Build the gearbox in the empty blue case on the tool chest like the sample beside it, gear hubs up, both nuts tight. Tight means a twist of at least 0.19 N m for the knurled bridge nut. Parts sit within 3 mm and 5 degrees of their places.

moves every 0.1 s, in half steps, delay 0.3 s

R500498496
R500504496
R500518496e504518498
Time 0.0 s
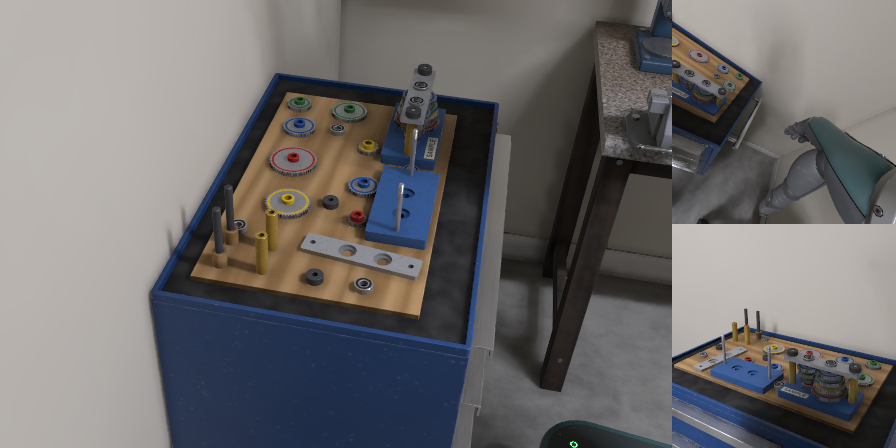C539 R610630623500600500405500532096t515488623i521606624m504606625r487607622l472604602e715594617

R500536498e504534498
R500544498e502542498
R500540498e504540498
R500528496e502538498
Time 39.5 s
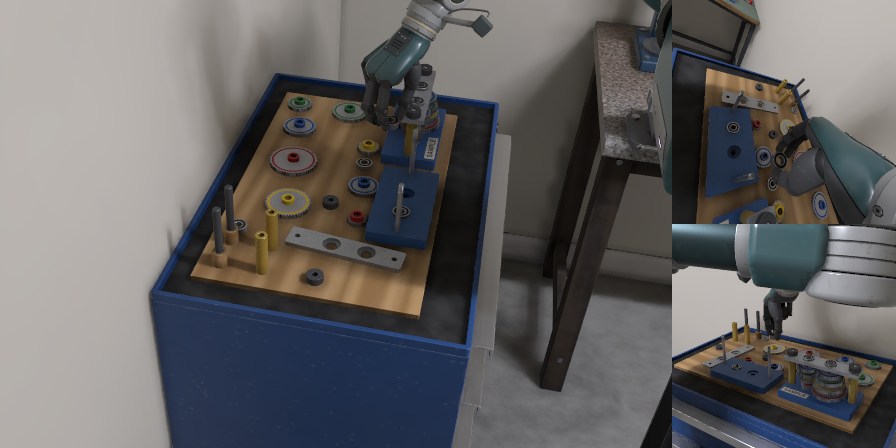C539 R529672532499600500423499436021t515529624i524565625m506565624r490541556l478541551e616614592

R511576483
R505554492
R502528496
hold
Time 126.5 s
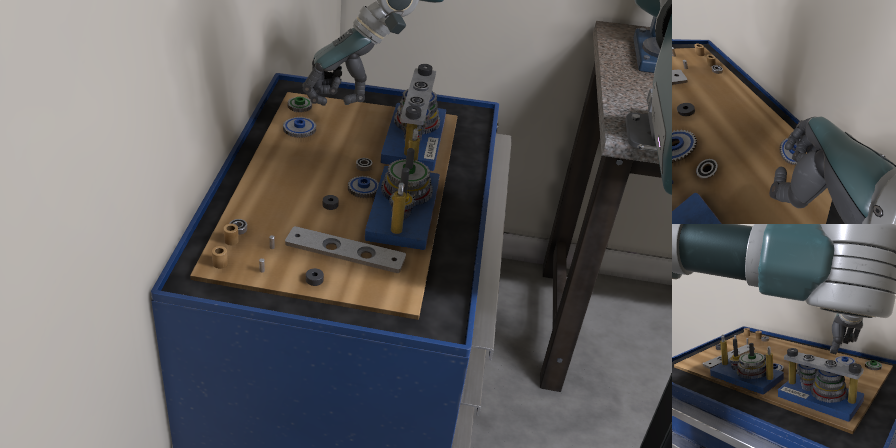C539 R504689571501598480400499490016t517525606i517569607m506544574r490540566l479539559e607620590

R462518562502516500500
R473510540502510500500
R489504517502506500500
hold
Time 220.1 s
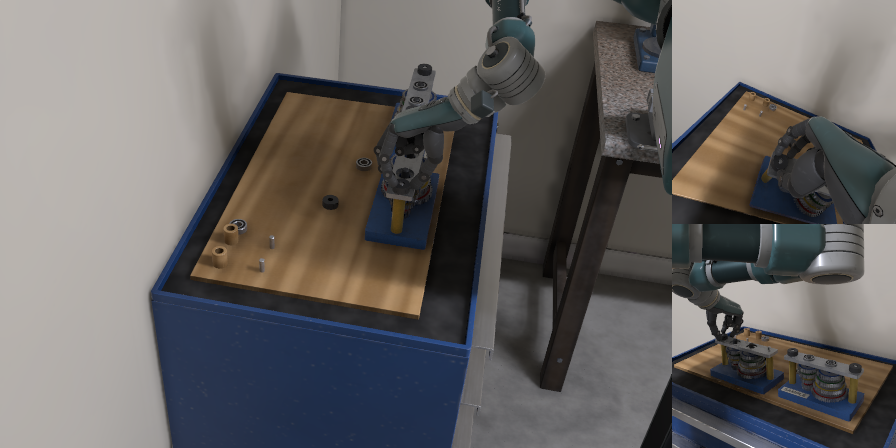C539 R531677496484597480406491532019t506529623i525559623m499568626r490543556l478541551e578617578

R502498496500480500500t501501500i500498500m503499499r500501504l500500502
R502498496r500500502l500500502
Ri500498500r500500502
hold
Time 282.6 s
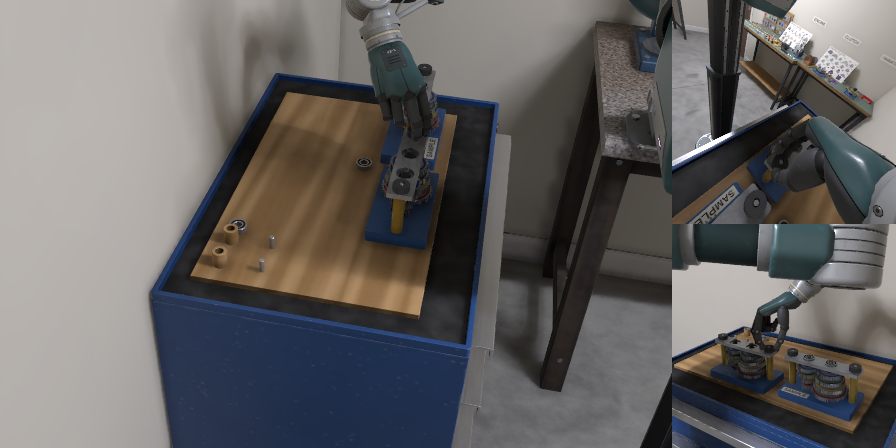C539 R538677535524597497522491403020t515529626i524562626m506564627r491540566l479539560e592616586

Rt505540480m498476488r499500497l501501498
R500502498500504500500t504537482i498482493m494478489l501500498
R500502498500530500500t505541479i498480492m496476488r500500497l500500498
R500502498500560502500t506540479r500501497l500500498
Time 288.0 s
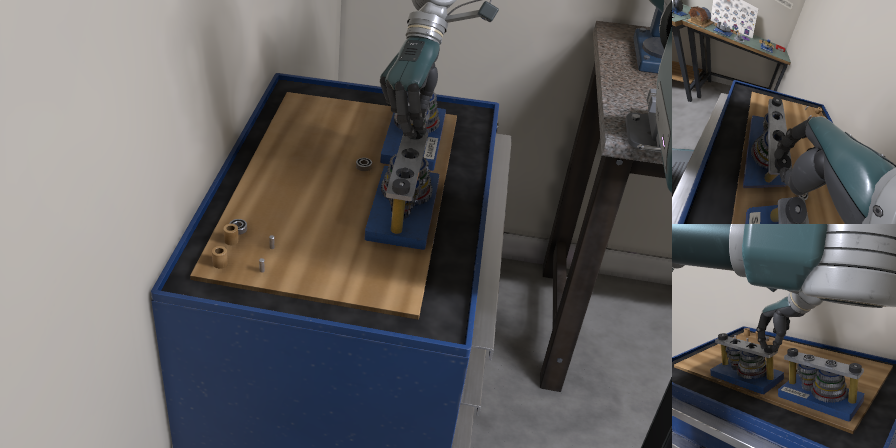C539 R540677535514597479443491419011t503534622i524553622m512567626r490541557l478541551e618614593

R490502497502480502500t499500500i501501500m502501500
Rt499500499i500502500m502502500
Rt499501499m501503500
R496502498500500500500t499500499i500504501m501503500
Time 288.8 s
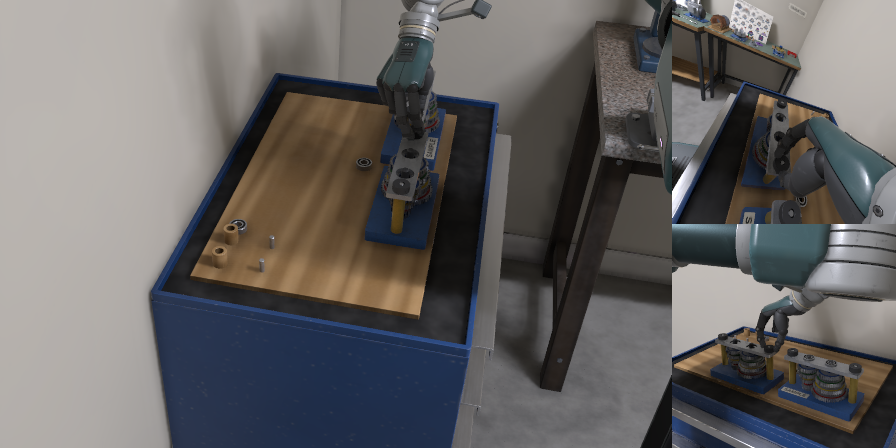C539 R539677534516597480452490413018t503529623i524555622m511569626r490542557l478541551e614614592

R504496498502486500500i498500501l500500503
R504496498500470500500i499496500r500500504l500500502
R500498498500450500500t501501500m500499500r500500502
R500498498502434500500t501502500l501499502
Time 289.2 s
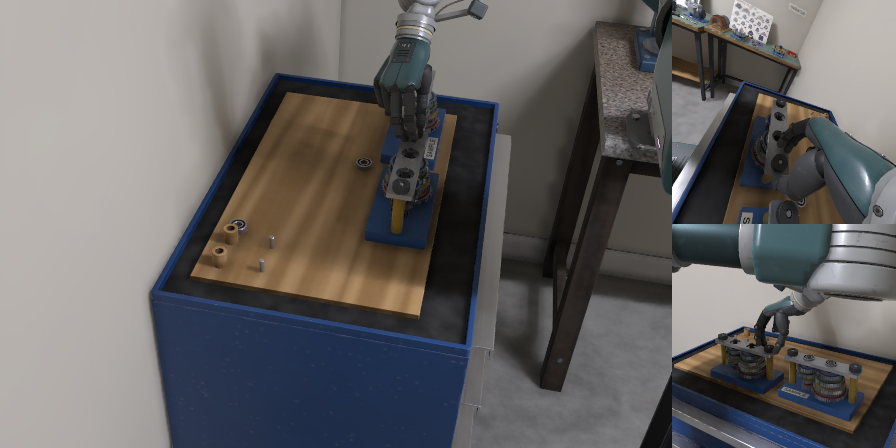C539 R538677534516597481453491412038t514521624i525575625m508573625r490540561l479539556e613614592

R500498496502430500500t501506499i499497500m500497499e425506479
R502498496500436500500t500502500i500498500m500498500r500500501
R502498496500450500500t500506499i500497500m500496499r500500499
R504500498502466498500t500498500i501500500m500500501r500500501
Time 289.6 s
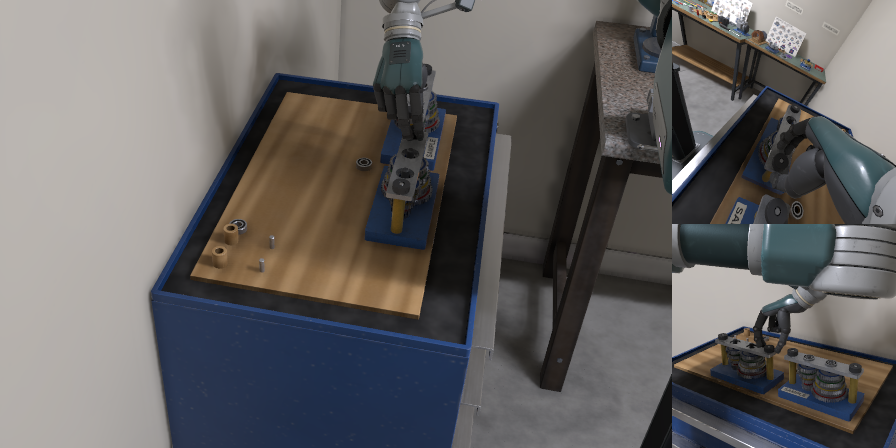C539 R538677535521597487483491402034t515523625i524571625m507571626r490540565l479539558e604615590

R504500498502482498500i500501500m500501500
Ri500501500r500500501
hold
hold
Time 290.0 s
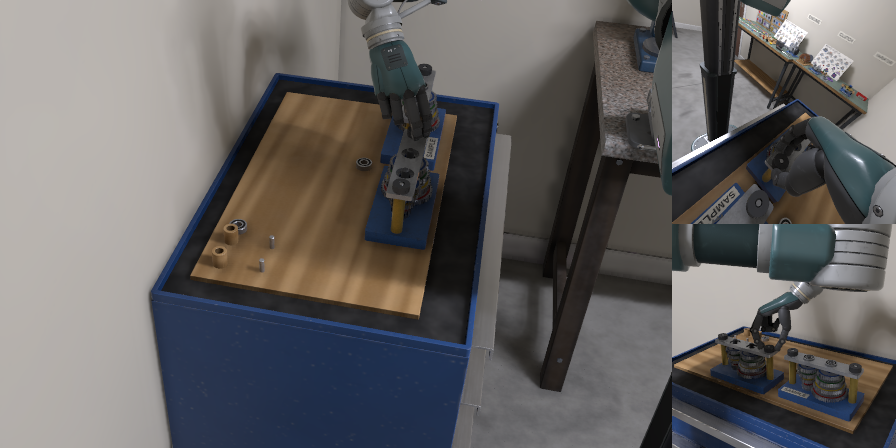C539 R539677535524597496520491402026t515527624i524568625m507568625r490540566l479539559e593616586

R500500496
R500502494t500503500i500497500m500497500
Rt500508500i500492500m500492500
Rt500512500i500488500m500488500
Rt500503499i499498499m500499499r500500499
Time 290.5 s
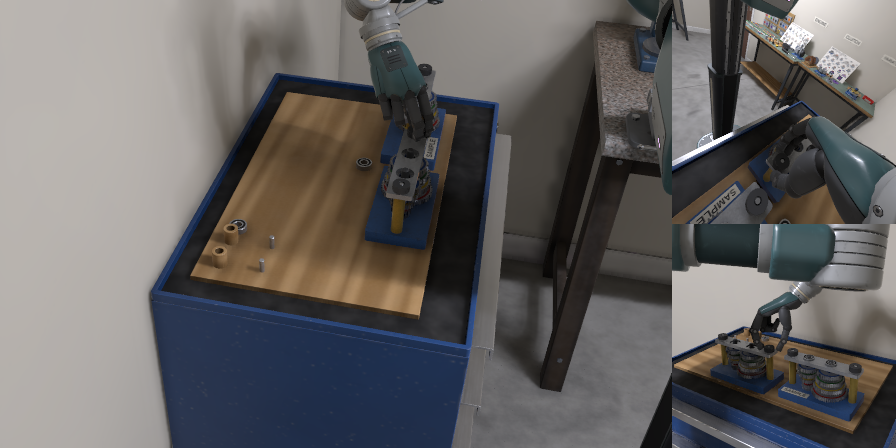C539 R539677535524597497523491403031t515524624i524570625m507570625r490540566l479539559e592616586

Rt501515494i498495497m499494496r500500498l500501499
Rt503531486i497489494m499487492r500500497l500500497
Rt505539481i498483493m499481491r500500497
Rt504536482r500500497l501500497
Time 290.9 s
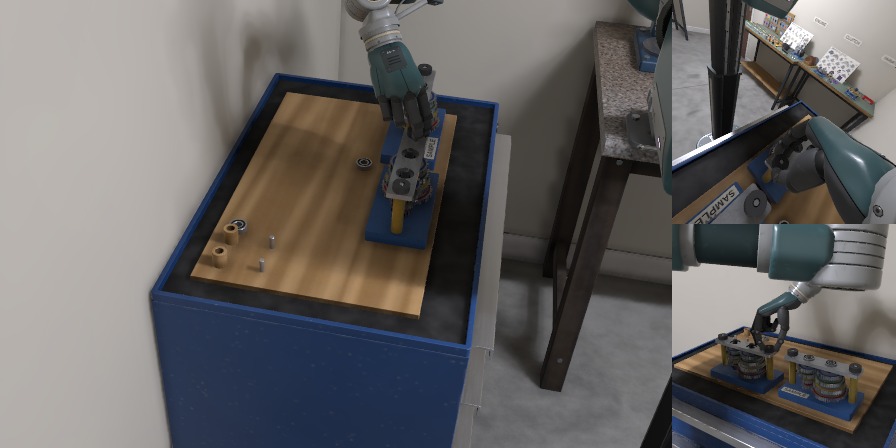C539 R539677535524597497523491403021t515528625i524563625m507565626r490540566l479539559e592616586

R500500494500506502500t504537482i498482493m499479491r500500497
R500500496500532502500i497483494r500500497l501501498
R502500496500560502500i496484494r500500497l500501498e562490524
R502500498500576500500i496486495m497479490r500500497l500500498
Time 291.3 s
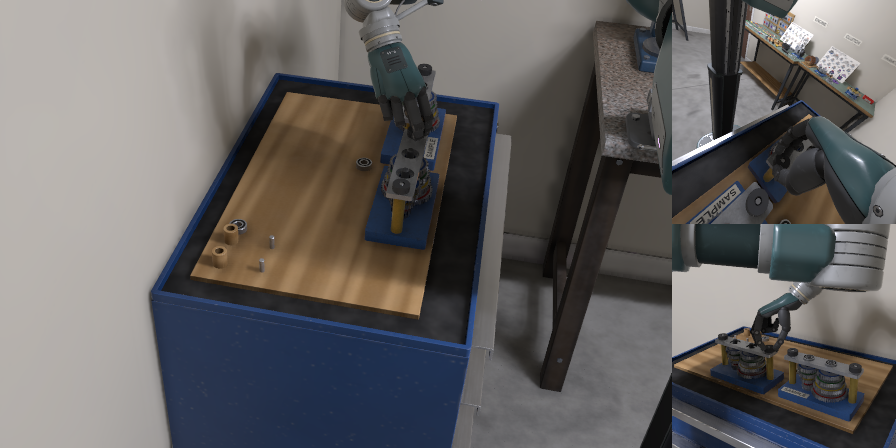C539 R539677535524597497522491403016t516532623i524561624m507566625r490540562l479539556e592616586

R500502498498582500500t508537481m496478489l500500498
R500504496498582502500t512537481m496477488r500501498l500501498
R496502498500576502500
R494504498500550502500i498492497m499476488r499501498
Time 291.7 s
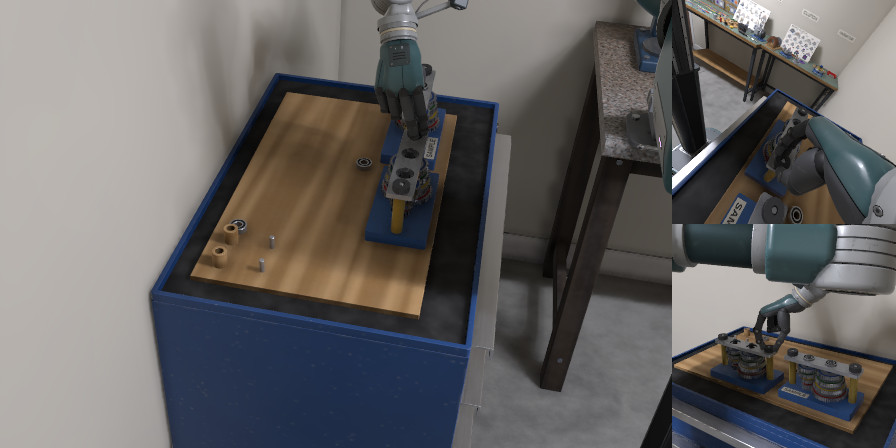C539 R539677535522597487482491402015t509532623i524558624m509566626r490540559l479540553e602615590

R492504497
R490504501502506502500t500530484i498491496m502477489r499501499l500501499
Ri498487495m505481492
Rt496521489i497484494r500502499
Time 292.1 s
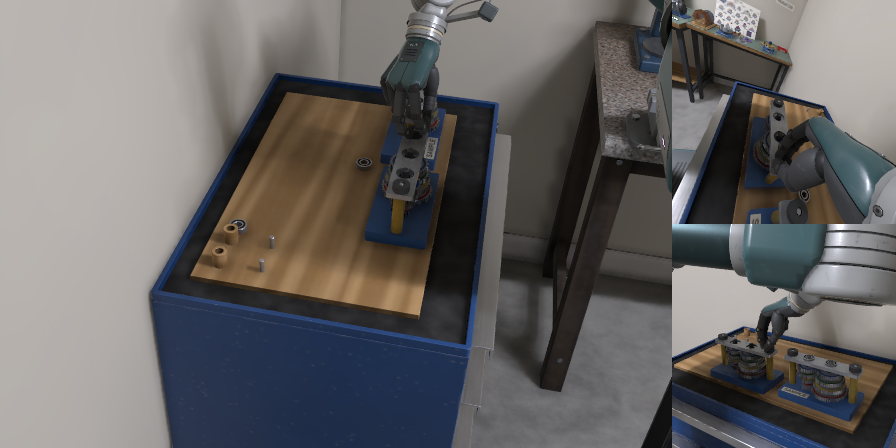C539 R540677533514597478443490418000t522544619i523553622m501563625r490541557l479541552e617614592

Rt497517490i497482493
R506498506t497506497i498488496m502492496r500500501l500499501
R508492507t495485505i501500499m504506500r500499503l501499503
R508488507t494471508i501510501m502513502r500498508l501497506
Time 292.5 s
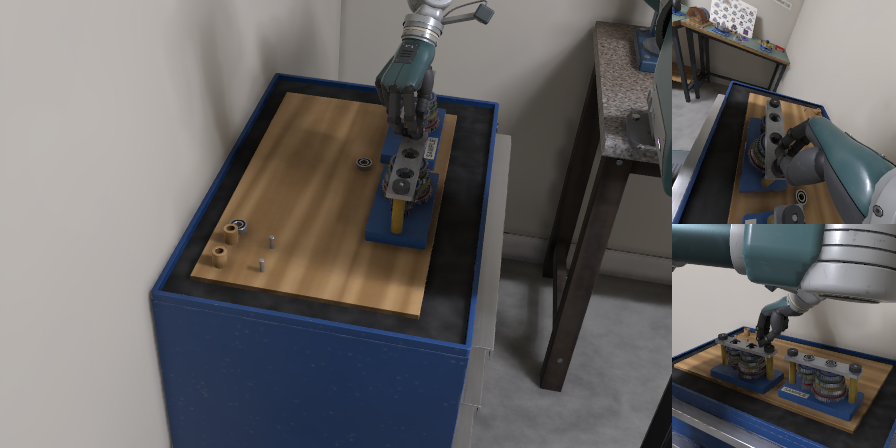C539 R538677533513597479443490419000t522554616i523559625m503555623r490542556l478542551e617614592

R508486505502496500500t494471508i500511501m501514502r500499505l501498507
R504490498502474500500t496476505m501512502
R500496496502446498500t497483502m501505501r500500502e438502492
R496496494500422498500t499495500m501500500r500500502l500500502
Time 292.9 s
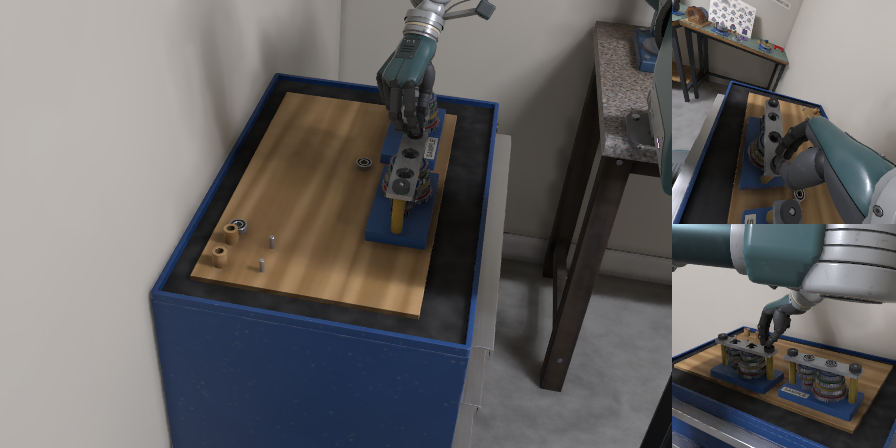C539 R538675535513597479442490419008t518541621i523564625m505564624r490541561l479540555e618613593

R496496494500410498500t500501500r500500502l500500501
R500500494500414500500r500500502
R502504494502428500500e424504473
R504508496502458500500
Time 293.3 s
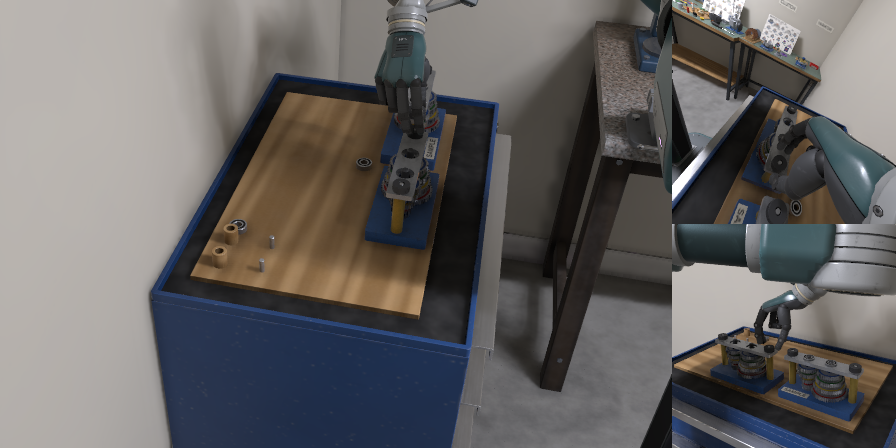C539 R539674535519597485472491404036t514520624i523570626m506572626r490540564l479539559e608614591

R502508498t500501500i500499500m500499500
R504510500
R502508498500500500500
hold
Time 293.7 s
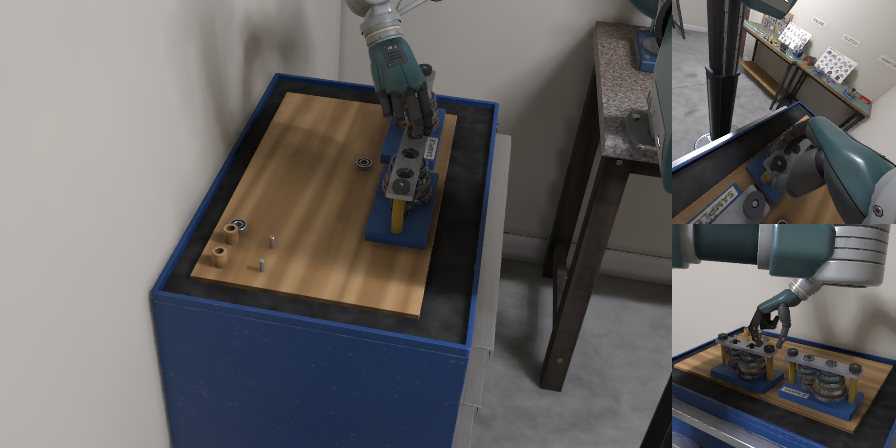C539 R538675535523597496522491403032t515523625i523570626m507571625r490540566l479539560e593615586

hold
hold
hold
hold
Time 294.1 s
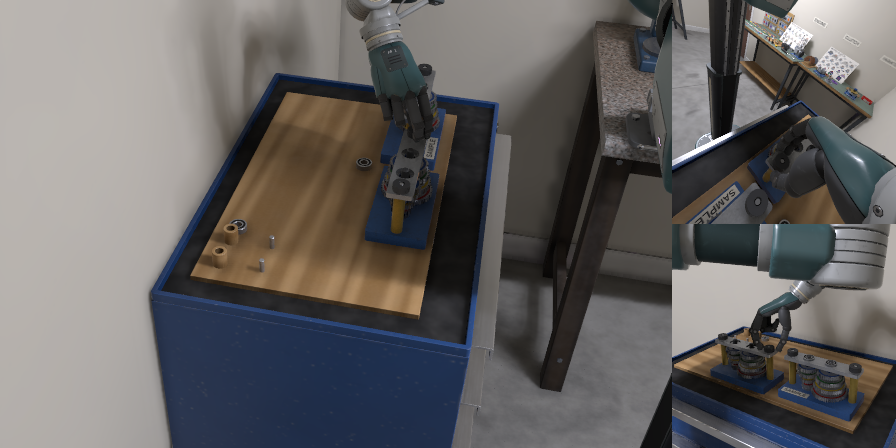C539 R539677535524597497523491403031t515524625i523569626m507570625r490540566l479539560e592616586

Rt500503500i500496500m500497500
Rt500509500i500491500m500491500
Rt500512500i500488500m500488500
Rt500506499i500497499m500497499
Rt502517494i499493497m499492496r500500498l500500498
Rt504533484i498487493m499486491r500500497l501500497
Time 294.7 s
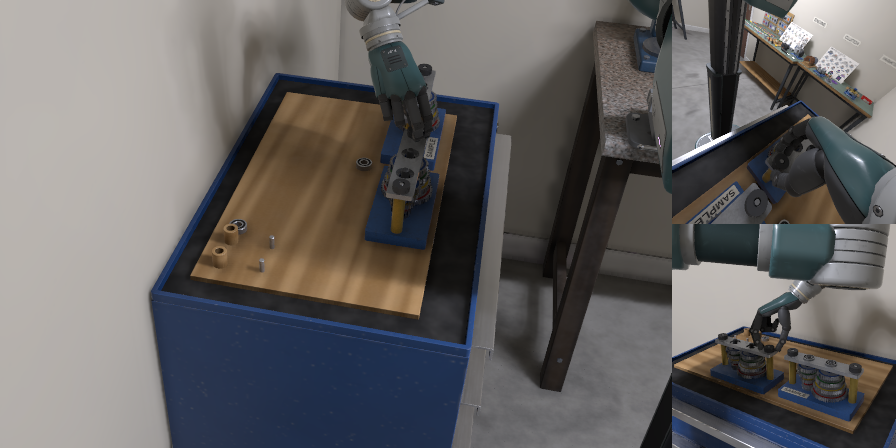C539 R539677535524597497522491403025t515526625i523566626m507567626r490540566l479539560e592616586

Rt505540480i497482492m499481490
R500498496t504537481r500500497l501501497
R500498494500504500500t504535483i497483494m499479490r500500497
R500500496500528500500t503529488i498487496m499482493l501500498
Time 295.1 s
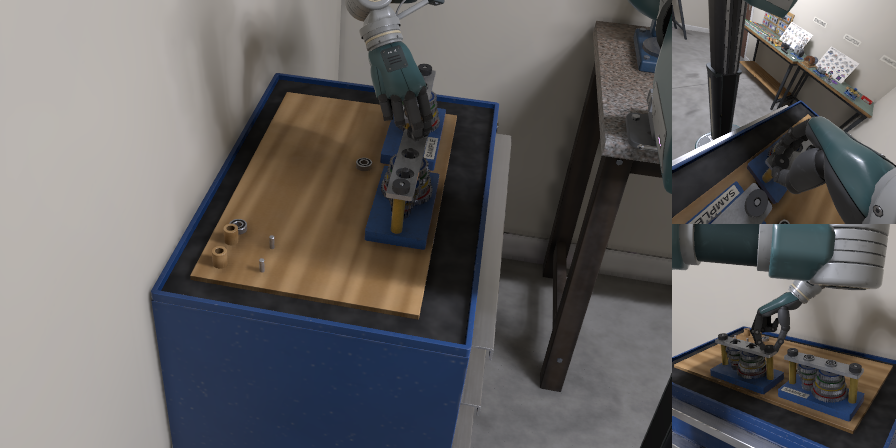C539 R539677535524597497522491403018t515530624i524562625m506565626r490540565l478539559e592616586

R502500496500554500500t503533485i497485495m498480491r500500497l500500498
R502500498500568502500t505537482i496484494m497479490l500500498
R500502496500566502500t507539480i496484493m498477488r500501497l500500498
R498502496500544500500t511538480m499476488l500501498
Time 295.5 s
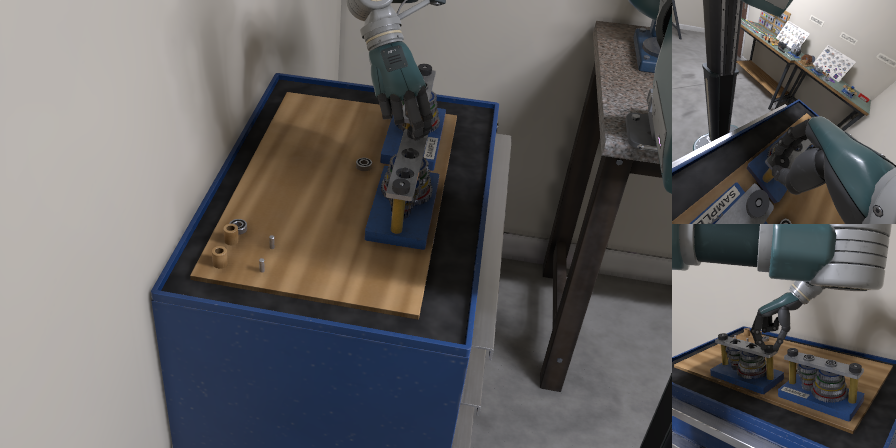C539 R539677535524597495515491402016t515532624i525560624m508565625r490540561l479540555e594616587

Ri498489495
Rt513538480m493475487r500501499
hold
R496502496500506502500t513539480i498490496m493474487r499501499l500501499
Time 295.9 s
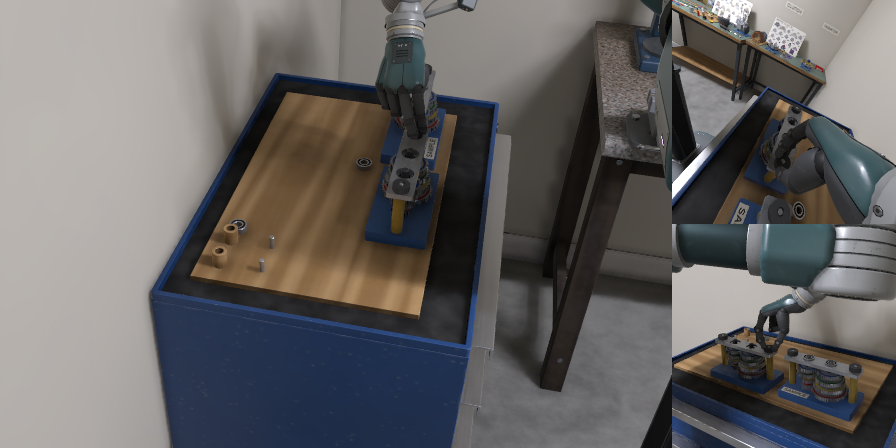C539 R539676535520597485475491404014t509532623i523556623m512566626r490541558l479540553e607615591

R496504496500526502500
R496504496502548502500t514539479r499501499
R498504496502558502500
R498502496500556502500
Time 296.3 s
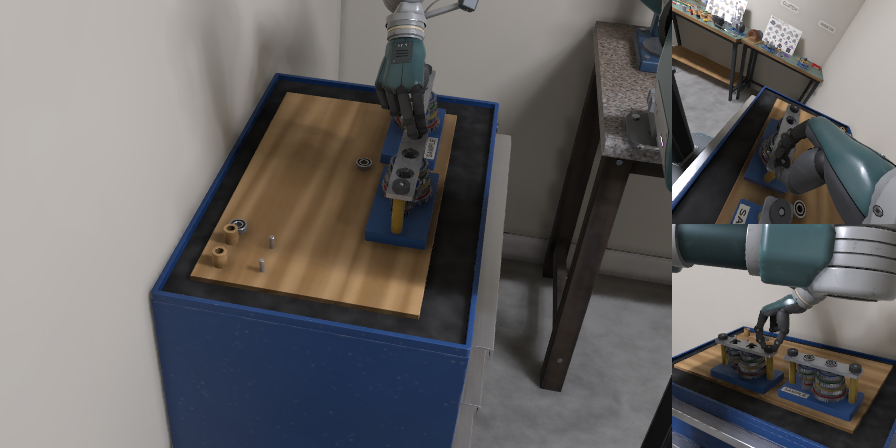C539 R539676535520597485473490404013t510532623i524555623m510566626r490542557l478541552e607615591

R494502500500536502500t503534482i497492497m502472486
Rt496526486i497486494m502479490
Rt497519489i496481492
Rt498517490i496479491
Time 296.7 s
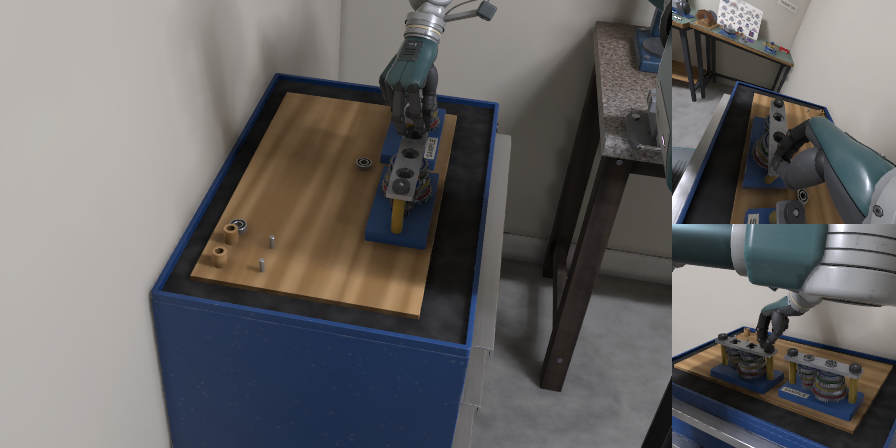C539 R539676533514597479442490419000t525545619i524554623m503562625r489543556l478542551e618614592

Rt499515492i497480492m497486493
R512496503502502498500t498505498i500485495m497491496r500500502l500499501
R512492505t497486505i502499499m498503500r500499503l501498505
R514488505500498498500t494472507i499510500m498511501r501498508
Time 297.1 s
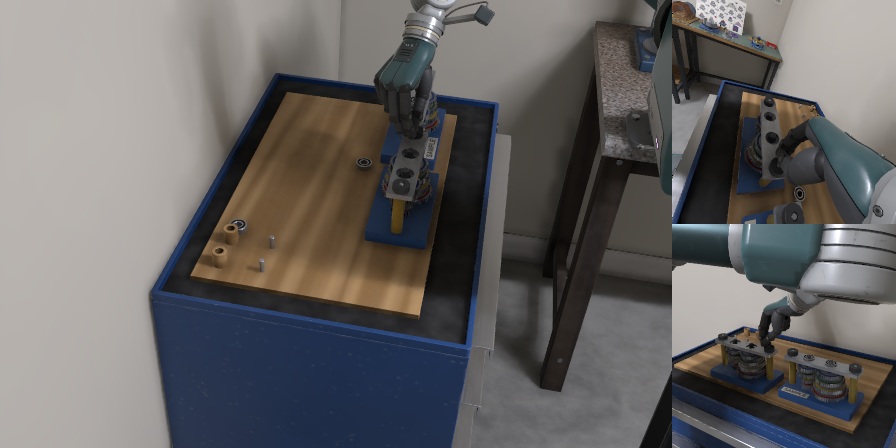C539 R537677534511597477437489423000t520554616i520559625m509556623r489543556l478542551e619613593

R510488503498496498500t495473506i501511500m499512500r500499505l501498507
R502494500493492491500t497479504m499510500e478500498
R496498500483486481500t499489501m498505500r500500502
R492500499472480470500t500497500m499501500r500500502
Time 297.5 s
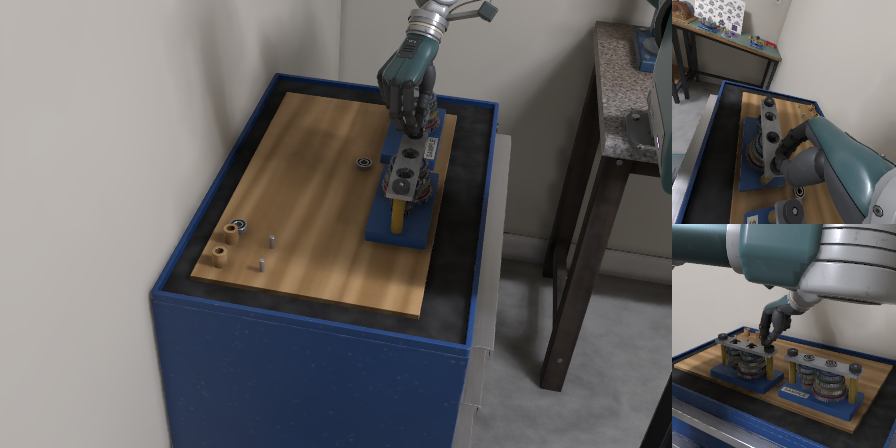C539 R538675535512597478437490423003t518543621i522559624m507563625r490541560l478540555e621613593

R492502499464476463500i500501500r500500502
R494502502465474459500m500499500r500500502
R496504502467472458500e410528472
R496506500469474460500r500499501
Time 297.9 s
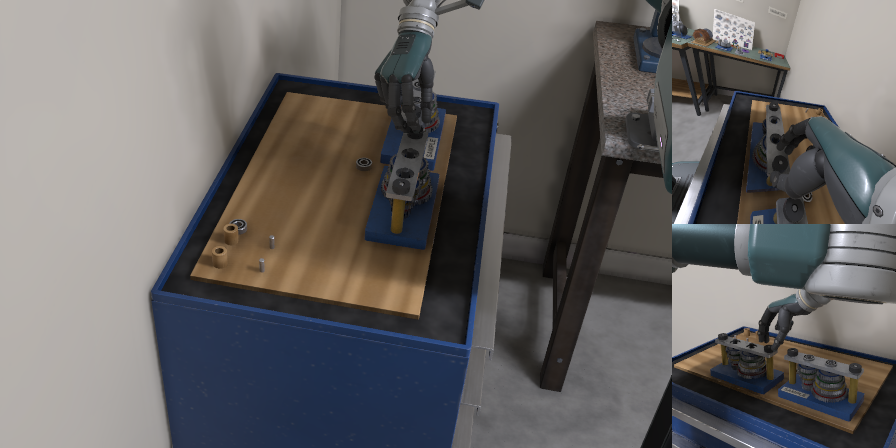C539 R539674535526591468443488419032t515523624i524569625m506571625r490541564l479539559e614614592

R496506498472476464500
R500512496482482475500e446544466
R502516496493490485500e471534478
R504512498498496494500e487522487
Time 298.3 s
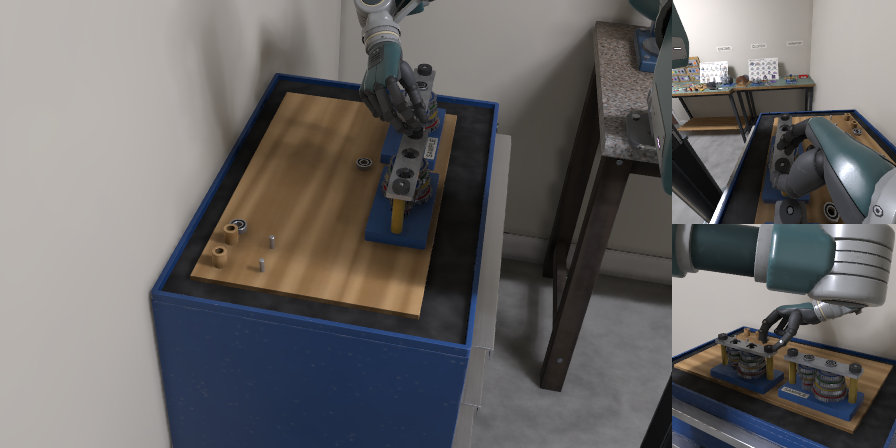C539 R538674535557569456455481413032t515523624i524570625m506571625r490541566l479539559e595621587

R504504498e494506496
Re496502498
hold
hold
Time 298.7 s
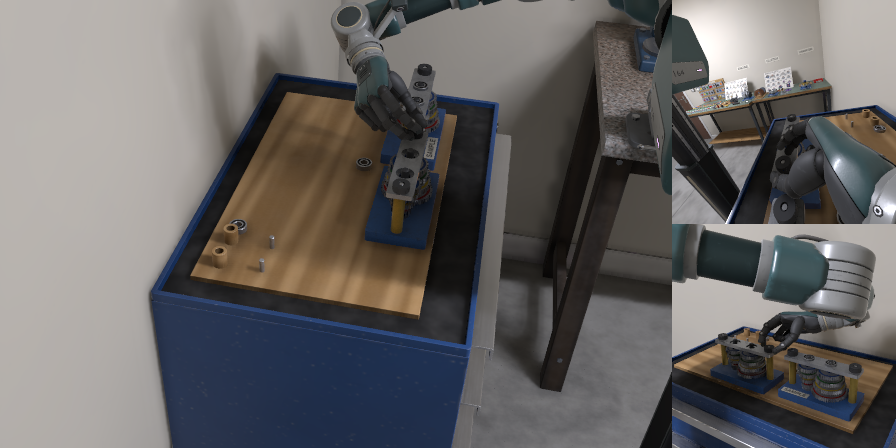C539 R538677535569557455460478411032t515523624i524570625m506571625r490540566l479539559e588627582

R498500496
R498500498t500502500i500498500m500498500
R498500498t500508500i500493500m500492500
Rt500511500i500489500m500489500
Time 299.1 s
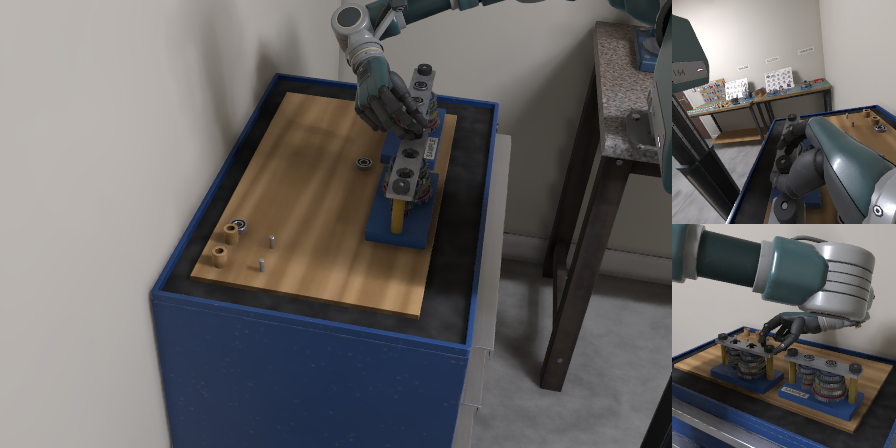C539 R538677535569557455460478411032t515523624i524570625m506571625r490540566l479539559e588627582

Rt500511500i500489500m500489500
Rt501508497i499498499m500497498r500500499
Rt503524490i498494496m499490493r500500497l500501498
Rt504534483i498490494m499484490l501500497
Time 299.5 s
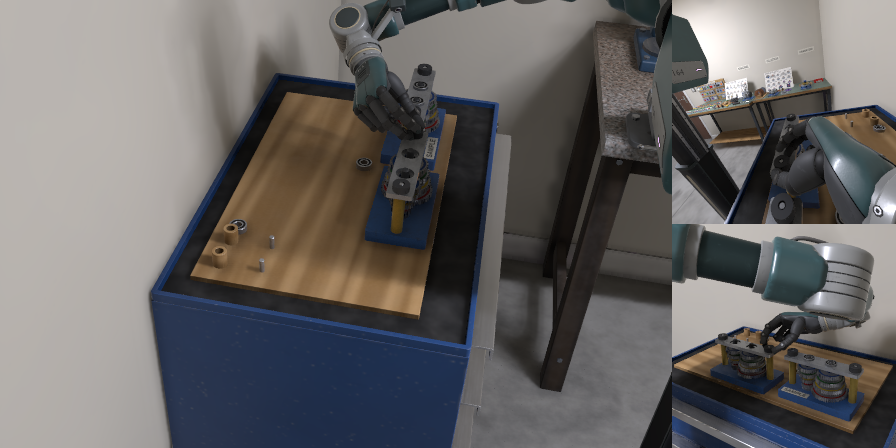C539 R537677535569558456460478411021t515529624i524564625m506566626r490540566l479539559e587628581

Rt502524490i499494497m500487494r500500497l501501497
Rt502523491i500496499m500483494r500500497l501501497
Rt502525490i500498500m499480492r500500497
Rt502530487i499495499m499478491r500500497l500500498
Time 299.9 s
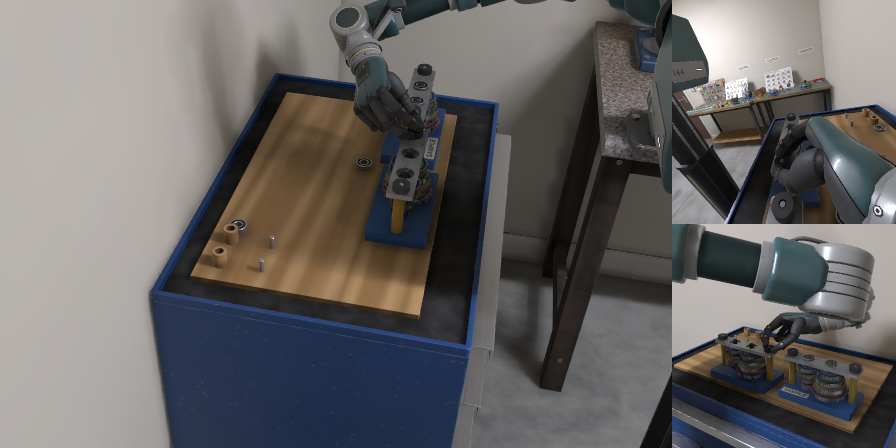C539 R538677536569558456460478411013t516533623i522555622m506567625r490540564l479539558e587628582

Rt503533484i499495498m499477490r500501497l500500498
R500498494500502500500t504535482i499495498m499477489l500500498
R502498494500514500500t504537481i499493497m498474488r500501497l500501498
R502498496500526500500i499494498l500501498e543512517
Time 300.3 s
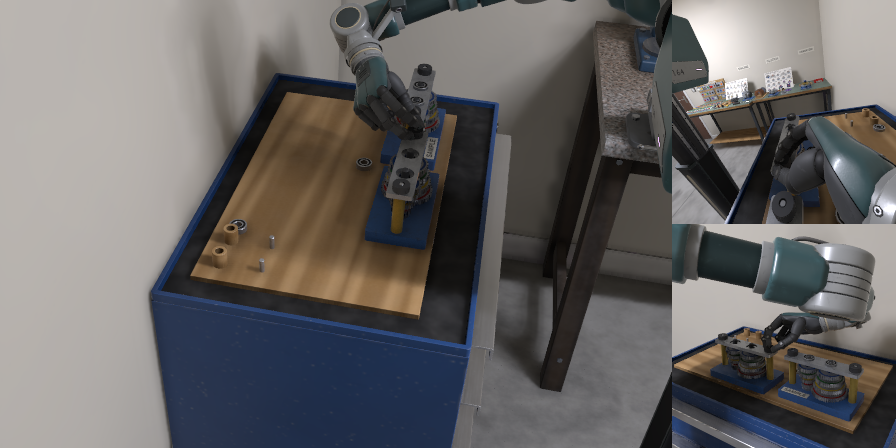C539 R538677536569557455460478411010t516533623i522550620m506566625r490540560l479540555e587628582

R502500496500534500500
R504498494500534500500m495473487r500501499l500501499e559510520
R504498494500524500500
hold
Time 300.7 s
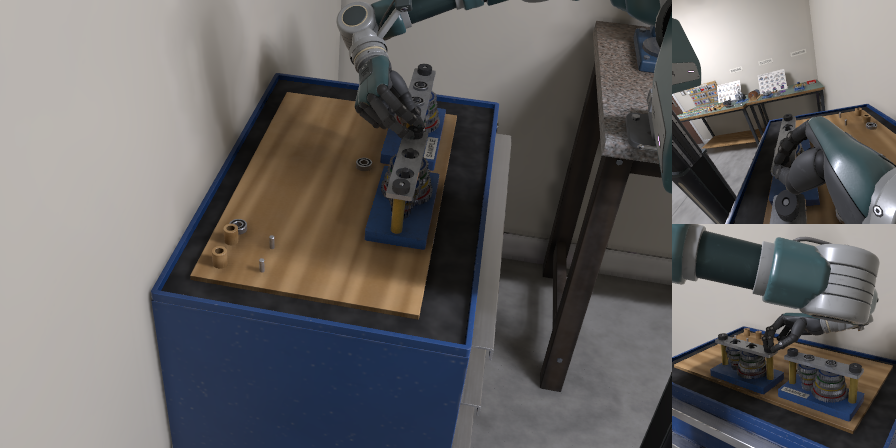C539 R538677536565557449452478415007t515533623i521545619m510567626r490541557l478541552e592628583

R501504490502502500500t507537480i500499499m493477489r499502499
hold
R499504488t505528488m494481492r500501500
R499506490t500507498i499497499m500495498r500499500
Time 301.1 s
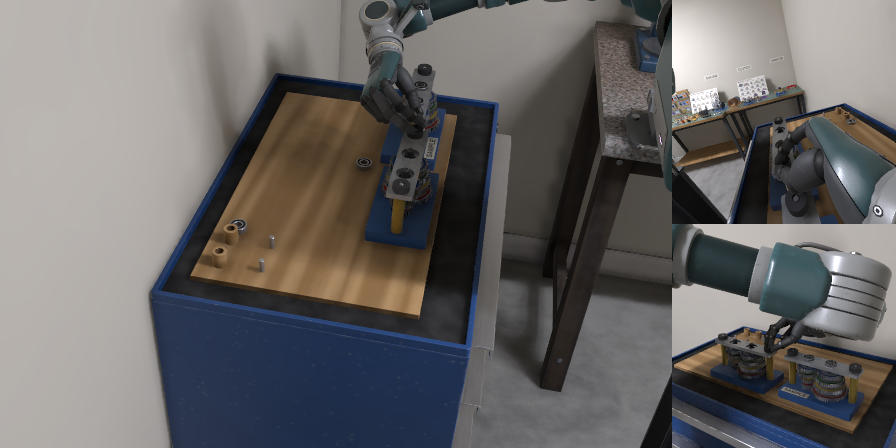C539 R538676537555557439439478424005t513535623i521544619m512565626r490542556l478542551e600629586

R499504492t499496501i499498500m502502500
R501498492t498496501i500499500m502503500r500499500
R503492492502500502500t498498500i500498499m502502500
R505492492506492506500t498499500i500500499m501502500
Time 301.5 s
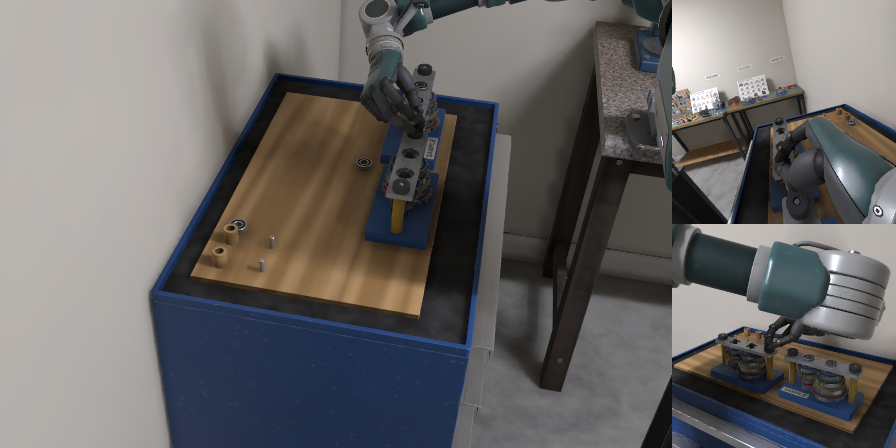C539 R538675536556557440439478424002t515538622i521546619m510563626r490543556l478542551e600629586

R505492492513482513500t499497499i500504500m501504500
R503494492520468523500t500490500i501515504m499508500r500500503l501498502
R503494492526458534500t501491501i502519505m497505500r500499504l501498503
R503492490527448544500i502517505m496501500r500497505l501498506
